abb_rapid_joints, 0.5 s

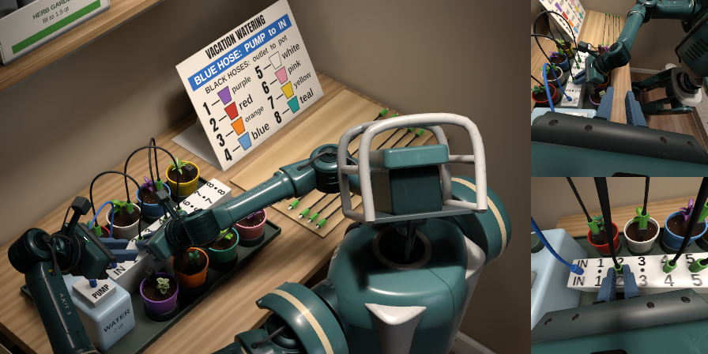R joints 85 -14 -97 67 -141 64 76, 555 208 107, 71 26 -65, 34 -94 0, 14. L joints 90 81 -67 91 -36 95 -64, 392 335 316, 2 -81 -58, -100 -2 0, 22. Torso joints 374. Base. Camera -559 791 1488, 55 -46 -69, -63 -77 1
T_ROB_R: MoveAbsJ [84.5,-13.8,-96.5,67.3,-140.6,64.4,75.8], vmax, fine, tool0;
T_ROB_R: g_MoveTo 13.5;
T_ROB_L: MoveAbsJ [90.2,81.2,-66.7,91.1,-36.4,95.0,-64.5], vmax, fine, tool0;
T_ROB_L: g_MoveTo 21.5;
Set_torso [373.6];
Set_base [0.0,0.0,0.0];

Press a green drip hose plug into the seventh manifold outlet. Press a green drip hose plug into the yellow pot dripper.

T_ROB_R: MoveAbsJ [84.8,-14.2,-95.8,66.1,-137.8,64.8,73.5], vmax, fine, tool0;
T_ROB_R: g_MoveTo 0.0;
T_ROB_L: MoveAbsJ [90.2,81.1,-66.7,90.9,-36.4,95.2,-64.4], vmax, fine, tool0;
Set_base [0.1,-0.2,0.0];
